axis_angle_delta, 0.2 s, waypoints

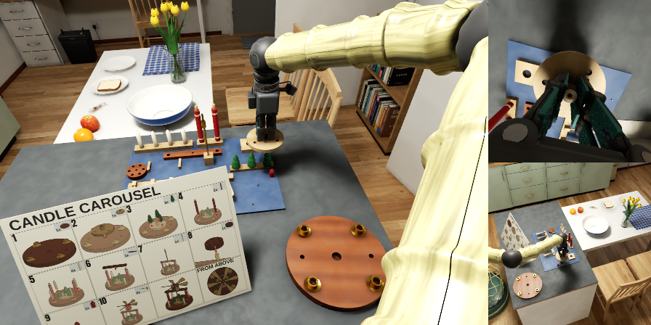R 858 -311 150, 1 1 -100, -100 0 -1, 16. Base. Camera 158 -214 698, 73 -3 -69, -8 -100 -4

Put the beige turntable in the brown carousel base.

position: -5.2 -2.0 0.1; rotation: -0.10 0.70 -0.70 1.4; gripper: 1.1
base: 0.0 0.0 0.0
